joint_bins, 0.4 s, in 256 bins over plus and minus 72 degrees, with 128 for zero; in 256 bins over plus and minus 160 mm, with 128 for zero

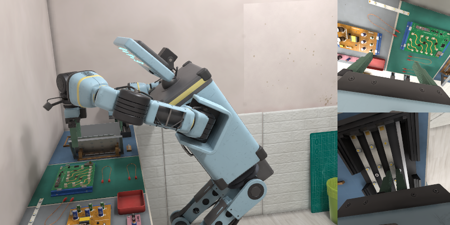R joints 122 96 -95 95 -91 84 86, 379 -627 804, 1 -1 -100, -100 -4 -1, 13. L joints 151 39 -98 93 -68 99 -126, 526 213 1022, 0 0 -100, 0 -100 0, 110. Torso joints 314. Base. Camera 356 1505 1411, -13 -96 -24, -99 15 -6

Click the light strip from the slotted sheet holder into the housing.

128 128 128 128 128 128 128 64 128 128 128 128 128 128 128 255 128 128 128 128
